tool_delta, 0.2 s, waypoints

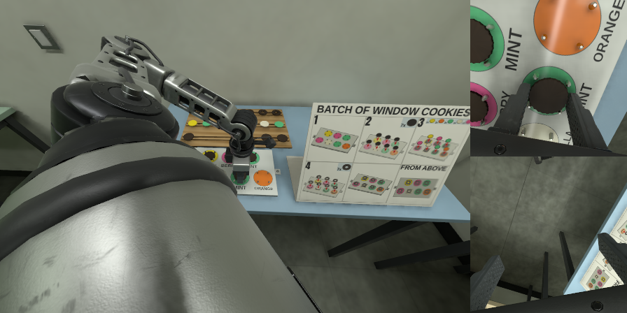R 305 99 -61, 0 100 0, -54 0 84, 110. L 18 467 316, 0 100 0, -4 0 -100, 43. Base. Head 57 50. Camera 500, 0 77 64, 100 0 0

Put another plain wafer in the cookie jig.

R500500500 L500500507500500500494 B500500500 E500500
